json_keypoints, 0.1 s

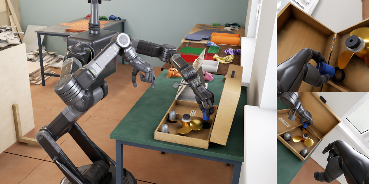R 392 -238 1081, 0 0 -100, 97 23 0, 41, tips 15 8 124, 15 85 126, 6 43 74, -10 40 66, -21 39 60. L 647 3 894, 31 3 -95, -69 70 -20, 30, tips 15 -24 124, 24 -69 125, 6 -69 125, -10 -42 56, -22 -41 52. Base. Camera 858 -1474 1556, -34 87 -36, 93 38 2
{"right": {"points": [391.6, -237.8, 1201.5, 362.3, -244.8, 1081.4, 421.6, -230.5, 1081.5], "thumb": [15.3, 8.1, 124.1], "index": [15.3, 85.0, 125.8], "middle": [6.2, 43.2, 74.2], "ring": [-9.8, 40.1, 66.2], "little": [-21.0, 38.9, 59.5]}, "left": {"points": [610.0, -0.9, 1008.1, 629.9, 20.6, 889.1, 664.1, -14.3, 898.9], "thumb": [15.1, -24.4, 124.3], "index": [24.2, -69.0, 125.4], "middle": [6.1, -69.4, 125.1], "ring": [-9.7, -41.9, 56.1], "little": [-21.8, -41.3, 51.5]}, "base": [0.0, 0.0, 0.000]}

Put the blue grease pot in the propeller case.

{"right": {"points": [391.7, -237.7, 1201.5, 362.2, -244.8, 1081.4, 421.8, -230.4, 1081.6], "thumb": [14.5, 7.5, 124.2], "index": [15.2, 84.9, 125.8], "middle": [6.3, 43.2, 74.3], "ring": [-9.8, 40.1, 66.3], "little": [-20.8, 38.9, 59.5]}, "left": {"points": [610.0, -0.8, 1004.9, 634.8, 15.6, 887.3, 659.0, -9.1, 894.3], "thumb": [16.8, -41.3, 120.1], "index": [23.0, -60.3, 123.4], "middle": [6.0, -63.4, 122.9], "ring": [-9.8, -42.1, 55.7], "little": [-21.4, -41.3, 51.6]}, "base": [-0.1, -0.1, 0.000]}
